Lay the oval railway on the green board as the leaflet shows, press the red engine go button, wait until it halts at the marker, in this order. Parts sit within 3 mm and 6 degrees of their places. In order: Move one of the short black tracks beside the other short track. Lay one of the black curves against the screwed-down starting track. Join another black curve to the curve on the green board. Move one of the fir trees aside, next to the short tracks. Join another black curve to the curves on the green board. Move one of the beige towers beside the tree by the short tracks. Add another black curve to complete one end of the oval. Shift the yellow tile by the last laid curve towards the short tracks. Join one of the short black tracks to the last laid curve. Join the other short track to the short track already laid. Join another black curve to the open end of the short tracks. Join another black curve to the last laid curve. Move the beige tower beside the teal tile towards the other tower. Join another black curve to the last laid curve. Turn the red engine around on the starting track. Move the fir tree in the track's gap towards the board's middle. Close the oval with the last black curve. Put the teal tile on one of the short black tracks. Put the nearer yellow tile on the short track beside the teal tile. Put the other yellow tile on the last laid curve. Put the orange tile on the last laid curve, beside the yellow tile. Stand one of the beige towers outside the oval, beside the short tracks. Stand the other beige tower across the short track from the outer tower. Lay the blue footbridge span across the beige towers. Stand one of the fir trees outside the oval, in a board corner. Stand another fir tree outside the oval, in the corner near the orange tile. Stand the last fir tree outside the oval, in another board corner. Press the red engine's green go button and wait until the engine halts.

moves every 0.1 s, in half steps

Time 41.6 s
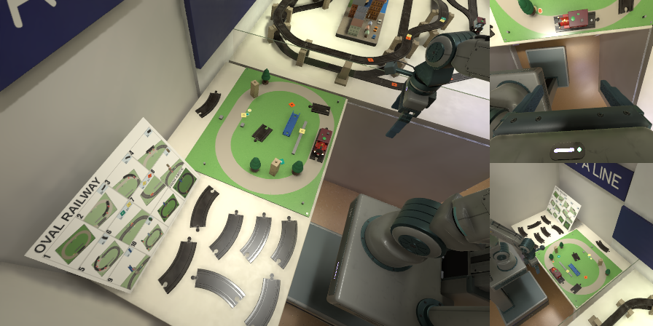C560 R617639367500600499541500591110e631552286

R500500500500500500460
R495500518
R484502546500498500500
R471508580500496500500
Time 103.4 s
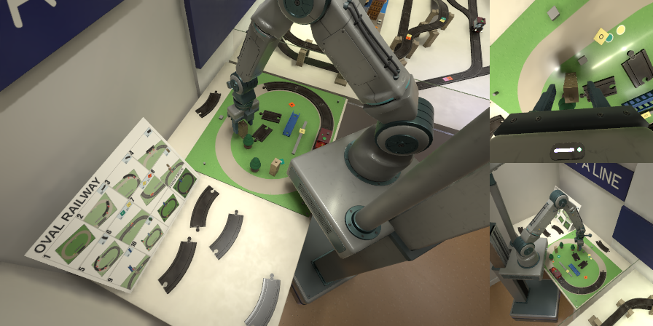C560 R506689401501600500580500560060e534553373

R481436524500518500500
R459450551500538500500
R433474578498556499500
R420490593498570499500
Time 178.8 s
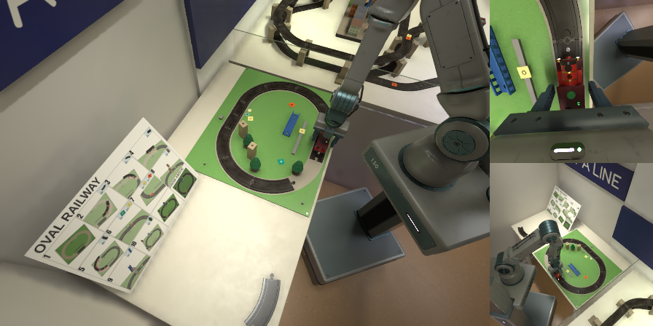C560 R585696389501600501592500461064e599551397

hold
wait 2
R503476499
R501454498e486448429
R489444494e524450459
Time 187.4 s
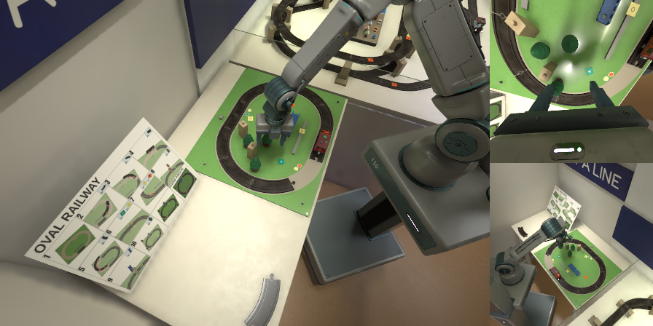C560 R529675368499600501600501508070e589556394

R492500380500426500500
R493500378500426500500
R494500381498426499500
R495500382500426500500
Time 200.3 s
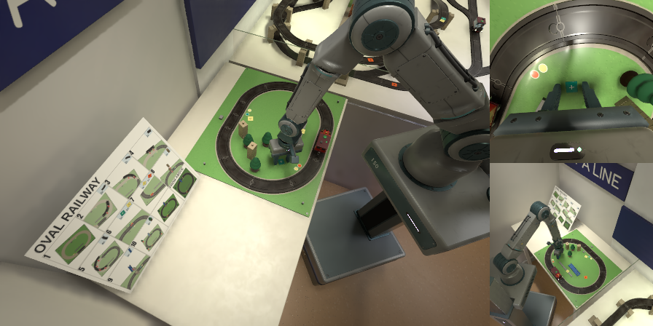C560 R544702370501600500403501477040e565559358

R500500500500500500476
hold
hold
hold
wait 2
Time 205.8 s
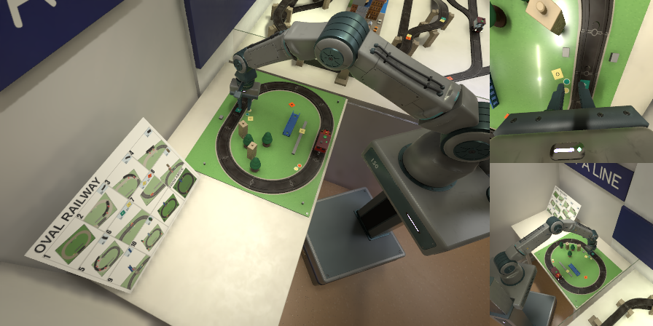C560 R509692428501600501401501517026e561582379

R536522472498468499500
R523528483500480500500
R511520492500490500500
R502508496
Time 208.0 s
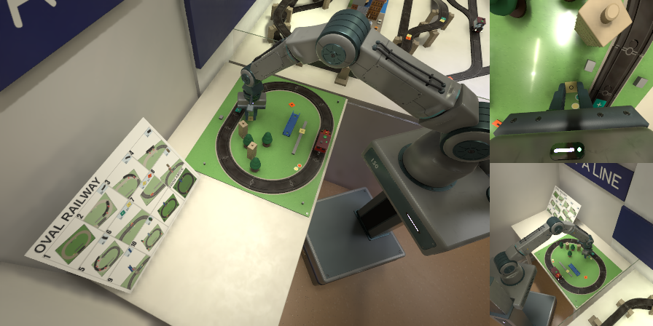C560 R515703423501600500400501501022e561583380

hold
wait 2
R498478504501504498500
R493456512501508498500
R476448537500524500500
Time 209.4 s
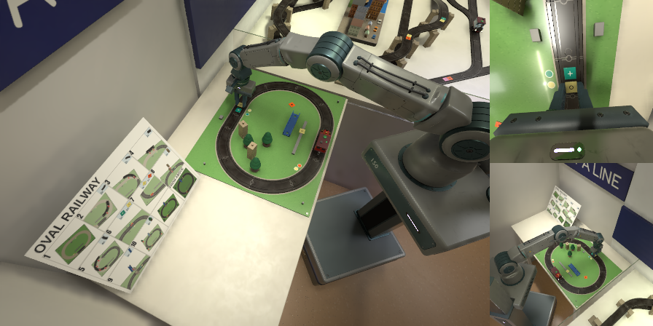C560 R504699440501600500408501539021e560599387

hold
hold
R500504500
R500508500
R500510500
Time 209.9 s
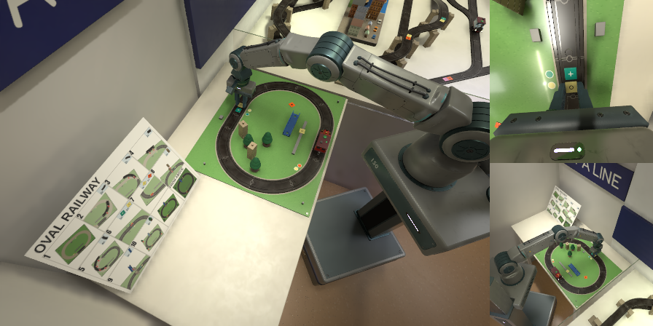C560 R504700440501600500408501539021e560599387

R500508500
R500506500
R500502500
hold
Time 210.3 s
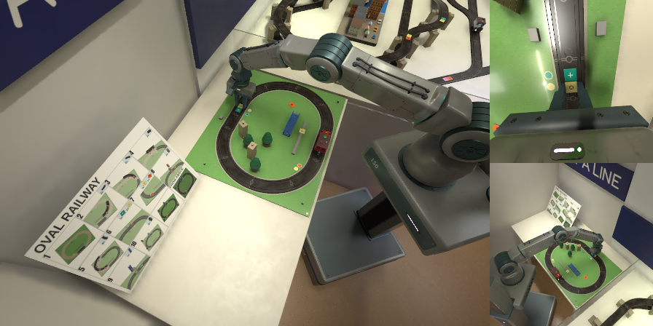C560 R504701440501600500408501539021e560600387

hold
hold
R498498499501500498500
hold
hold
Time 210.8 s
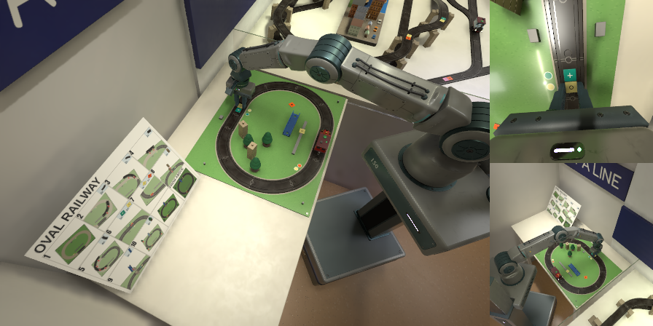C560 R504701440502600501408501539021e560601386

hold
R502500501500500500510
R500500500500500500505
hold
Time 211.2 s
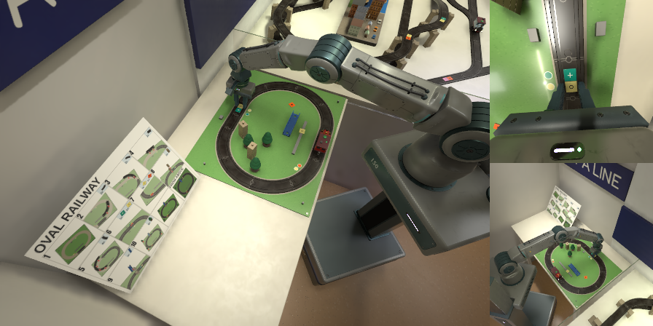C560 R504701440502600501408501539026e560601386

hold
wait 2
R512478495
R528458486e501432478
R561448467
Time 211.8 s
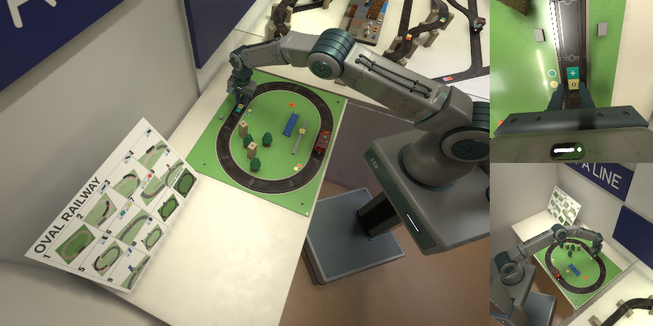C560 R506697439502600501408501539026e560594385

R593460450500498500500
R613472438
R622482434500496500500
R625490431
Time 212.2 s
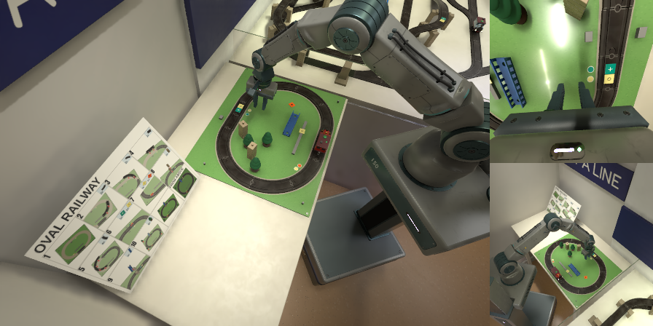C560 R524691429501600501408501538026e566570378

R625496431498496499500
R625502433
R621506436498498499500
R611510441498498499500
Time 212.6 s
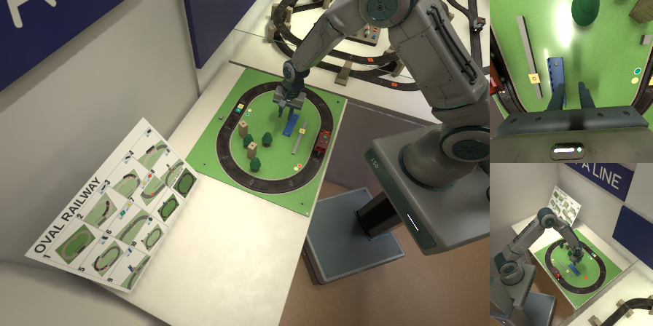C560 R552691414501600500407500536026e576555377

R595512449
R570518463498498499500
R545520474
R523516487
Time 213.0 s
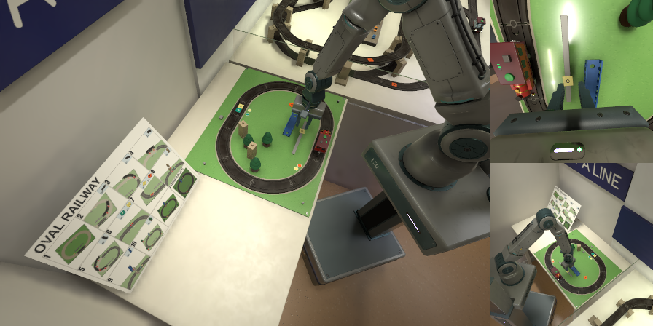C560 R567694406500600500406501535026e583552382

R509506496
hold
hold
hold
R498500499500498500514
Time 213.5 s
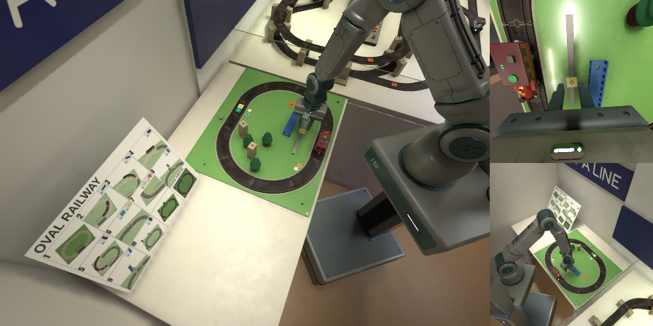C560 R568694405501600499406501535026e583552382

R498502499
R498510499
R499520502
R500524500
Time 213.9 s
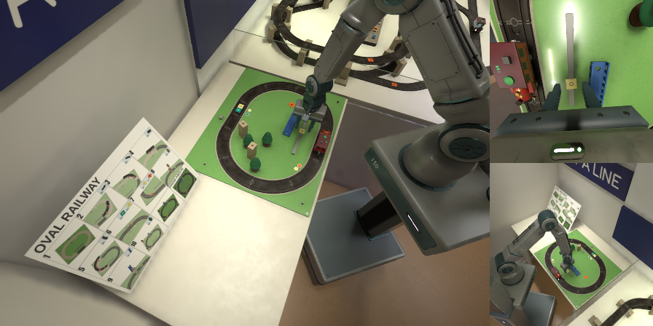C560 R568697405501600499406501534040e582553383

R500524500
R500516500
R500510500
hold
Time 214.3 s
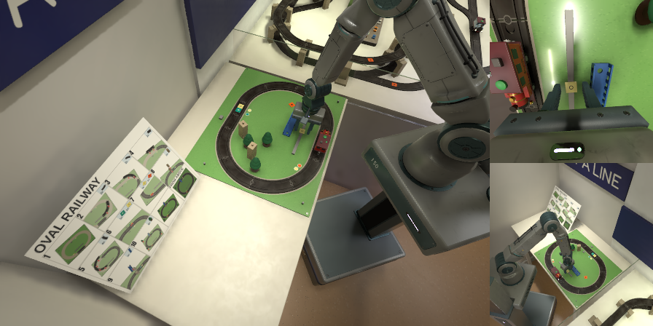C560 R568700405501600499406501534040e581556386

R500502500
hold
hold
R500500500500500500476
hold
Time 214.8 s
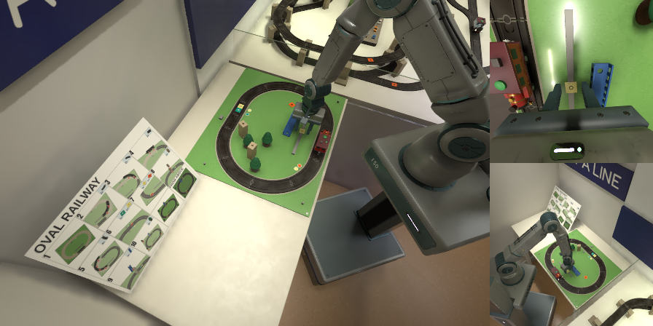C560 R568700405501600499406501534024e581557386

hold
hold
hold
R500500500500500500495
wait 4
R500474496e502480476
R499448488500502500500
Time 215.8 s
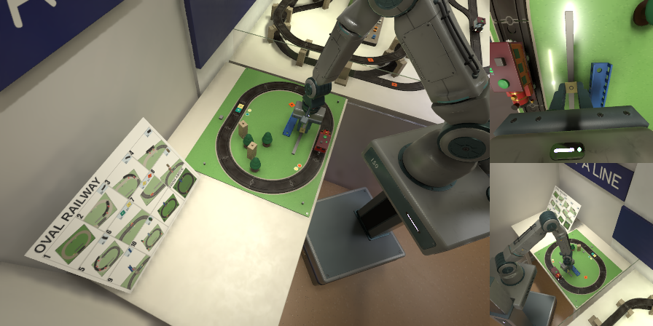C560 R568699405501600499406501534021e581555384

R498428462500510500500
R497428433501520498500
R493442403500526500500
R491460386500530500500
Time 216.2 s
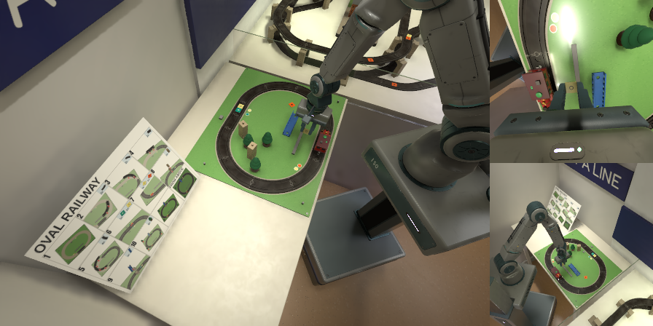C560 R567684390500600500412500547021e584543369

R490482379500534500500
R489500376498534499500
R490522379498532499500
R492538389499530502500
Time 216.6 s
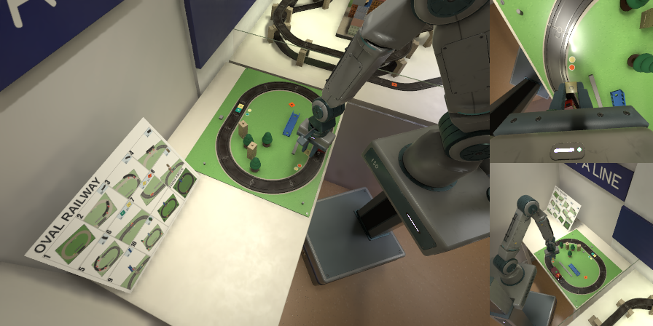C560 R565685366501600500425501566021e581540353

R494552410499526502500
R495558434500518500500
R496556461498510499500
R499546481
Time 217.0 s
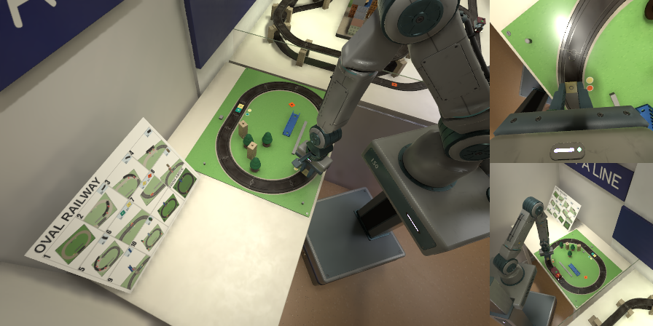C560 R564697354501600500433501574021e572549353

R500526496499502502500
R500510500
hold
hold
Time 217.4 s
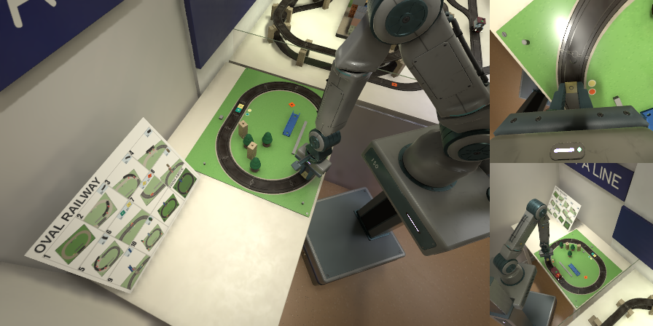C560 R564699354500600500433500575021e570552357

hold
R500502500
R500506500501500498500
R500508500
R500508500
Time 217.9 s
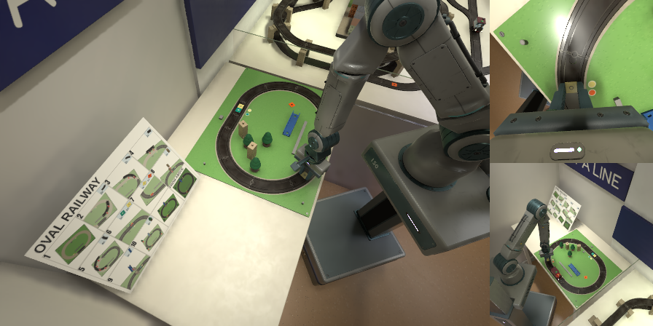C560 R564700354501600500433500575021e569553356

hold
hold
hold
R500500500500500500510
R500500500500500500505
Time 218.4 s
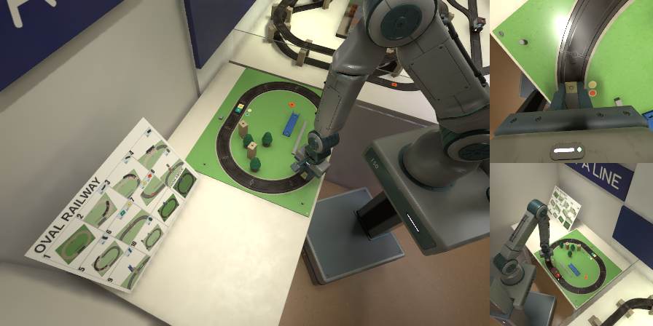C560 R564700354501600500433500575030e569554357

hold
hold
hold
hold
R501480512500506500500
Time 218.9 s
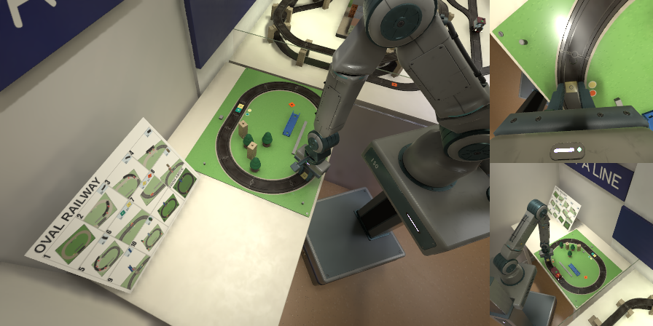C560 R564700354501600500433500575026e569554357

R501462528500516500500
R498454563500534500500
R499464595500552500500e523474499
R495474620500566500500
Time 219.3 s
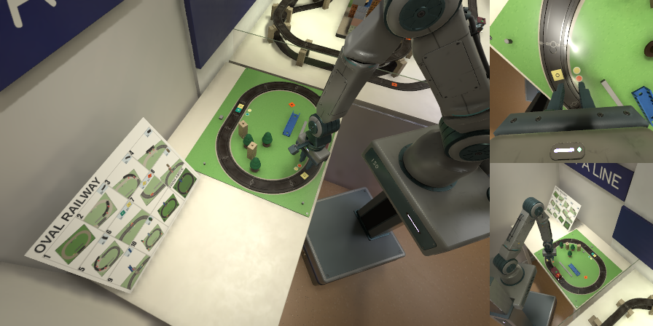C560 R564693365501600500451500587026e574547355

R496482625500570500500
R495488627500570500500
R495492627500570500500
R497498628500570500500
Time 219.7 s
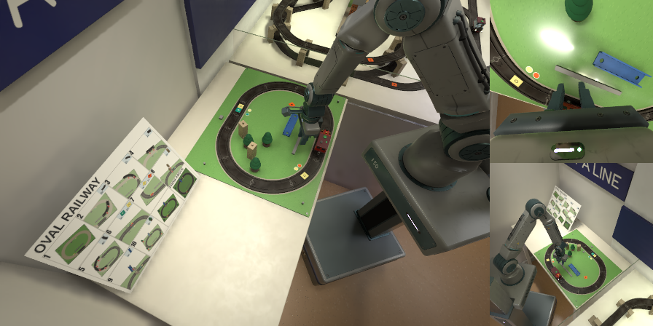C560 R563690390501600499498501600026e573550359

R497500628500570500500
R496504625500570500500e469552533
R495506627500570500500
R496510625502570501500
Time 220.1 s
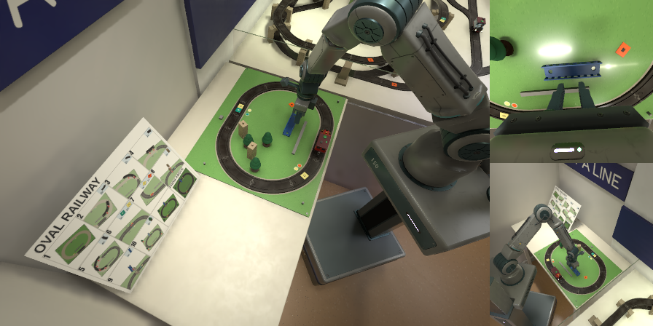C560 R562691416501600499546501589026e567560366

R497512623502568501500
R498514610500562500500
R497518594500552500500
R498524567502538501500
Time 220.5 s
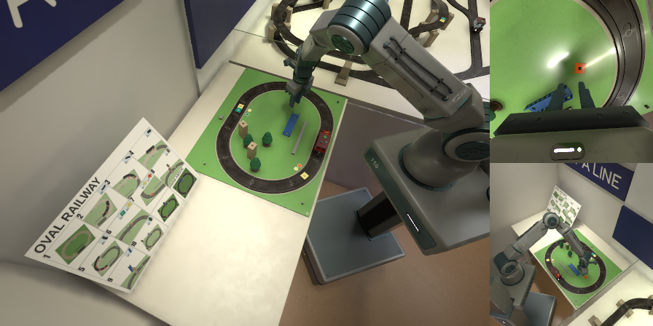C560 R561693438501600499579500561026e564573376

R500528543502524501500e490544522
R499520518e493528510
Re497510501
R498498499500500500500
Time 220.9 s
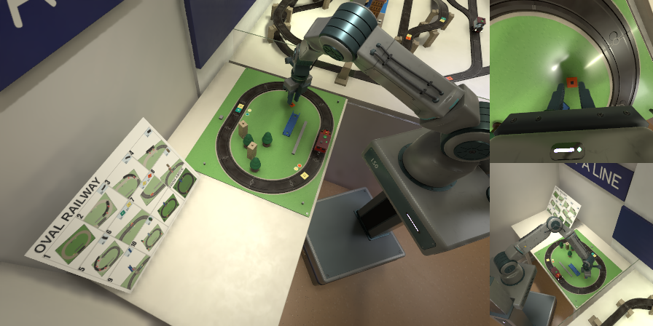C560 R561697444500600499585500552026e563579380

hold
hold
R500500500
R502500501502500501514
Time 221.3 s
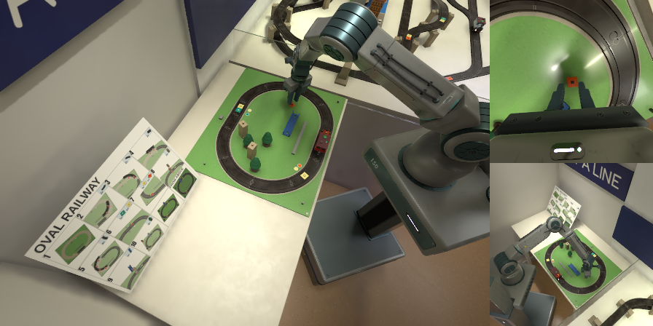C560 R561697444500600499585500552026e563579379

R503500504500502500500
R503504504500502500500
R503514504
R500520500
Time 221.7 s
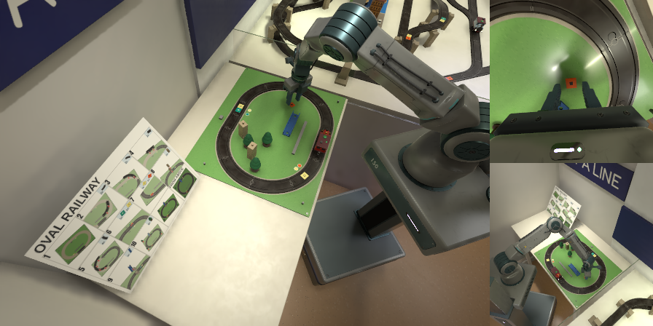C560 R562698444500600499586500551040e563579380

R500522500
R500518500
R502514501
R500508500
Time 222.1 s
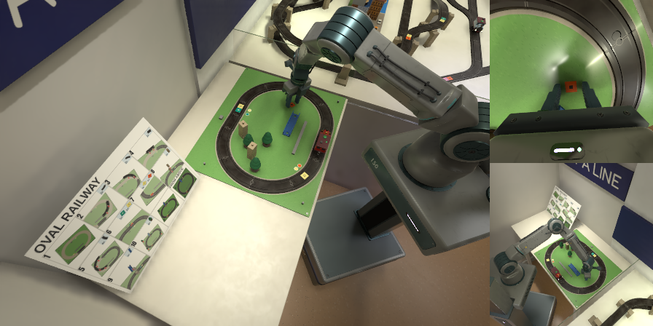C560 R562702444500600499586500551040e562582381

hold
hold
R500500500500500500476
hold
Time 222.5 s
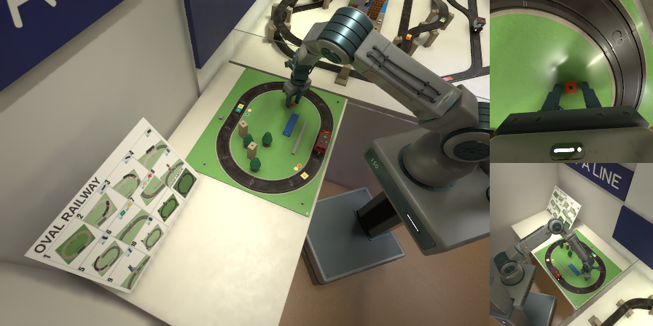C560 R562702445501600499586500551029e562582382

hold
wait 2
R498500499500500500495
hold
hold
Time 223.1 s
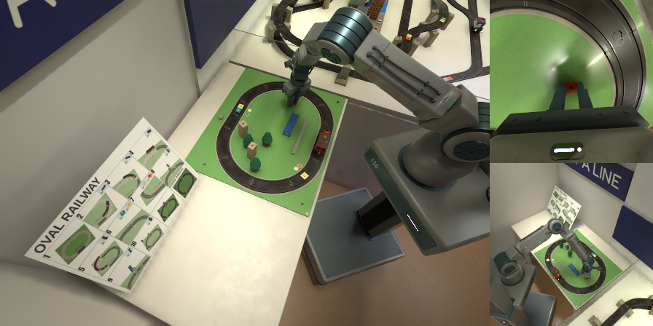C560 R561702444501600499586500551022e562582381

hold
R501474494500504500500
R503448481500508500500
R503432447500522500500
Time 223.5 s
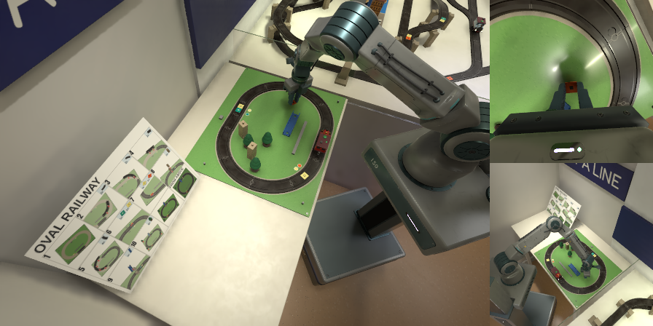C560 R562698443500600500587500549022e563578379

R507436411500536500500
R508448384500548500500e494434401
R510462371498554499500e495444395
R510476367498558499500e499452395
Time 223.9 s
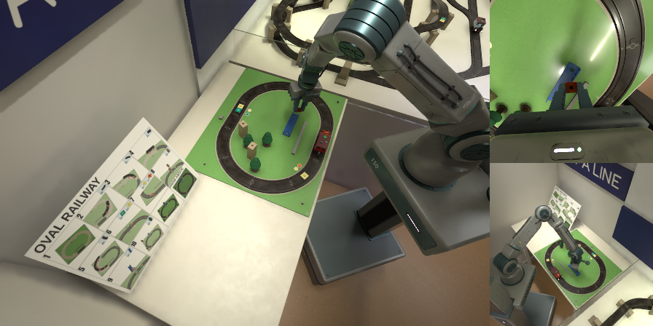C560 R563686419500600500599500516022e562564361

R511486365498558499500e507458399
R512492363498558499500e510464401
R512498363498558499500e515468401
R513500366498558499500e520472404
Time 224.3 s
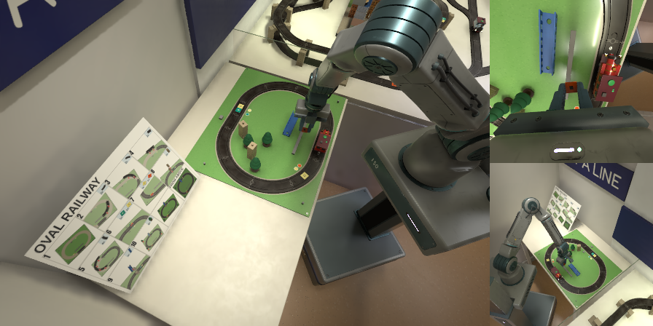C560 R566685391500600500597500475022e565556341

R513502366500558500500e523474406
R512506368500558500500e526478409
R512514372498556499500e522488417
R509538398498544499500e501516439
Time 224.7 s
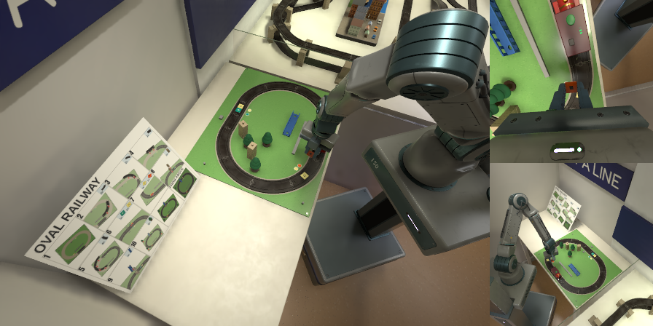C560 R568687366500600500580500439022e570552322

R505560428498530499500e476542460
R502568462500518500500e462558477
R500556484e465556488
R500532496499502502500e480534496
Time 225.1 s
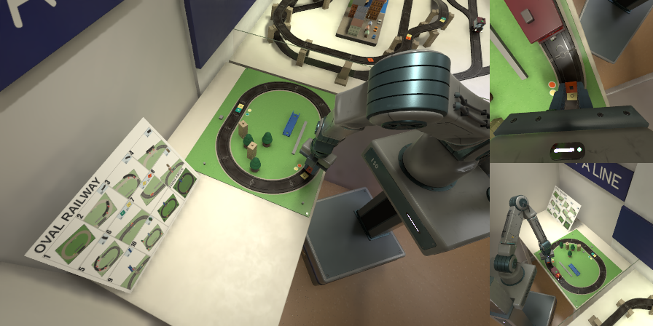C560 R569698359500600500572500431022e564562316

hold
hold
hold
R500500500
R502500501
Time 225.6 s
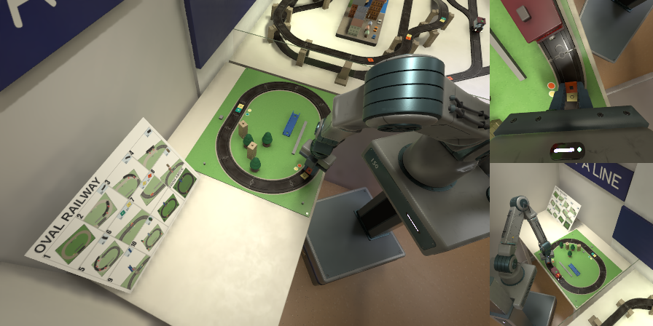C560 R569699358500600499572500431022e563563316

R504502502
hold
R502506501
hold
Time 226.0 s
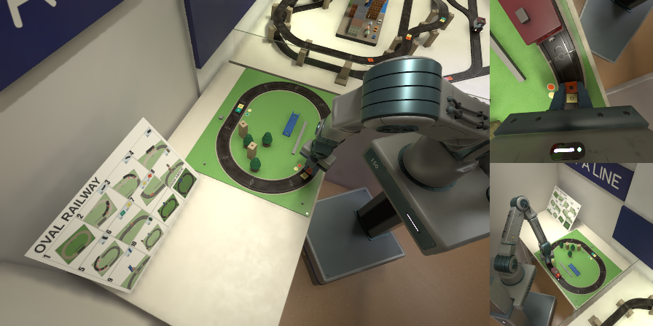C560 R569700359500600499572500431022e563564316

R500504500
hold
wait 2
R500500500500500500510
R500500500500500500505
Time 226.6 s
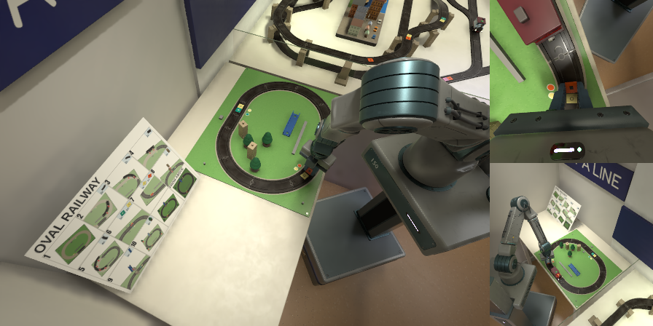C560 R569700359500600499572500431030e562565316

hold
hold
hold
hold
R498474504500498500500
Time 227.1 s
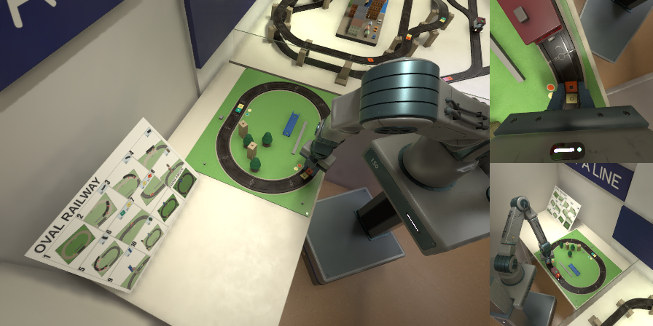C560 R569700359500600499572500431027e562565316

R494446508500494500500
R475420521499482502500e551422516
R456410535500468500500e552430512
R432416554500450500500e536452513
